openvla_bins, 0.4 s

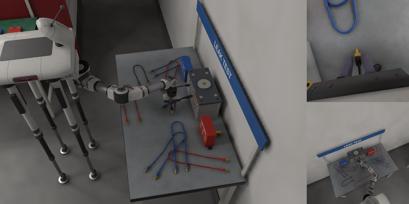R 133 53 2027, 5 85 52, -99 9 -5, 29. Base. Camera 1621, -2 -64 -76

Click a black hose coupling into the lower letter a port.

128 126 127 112 133 133 67 128 128 128
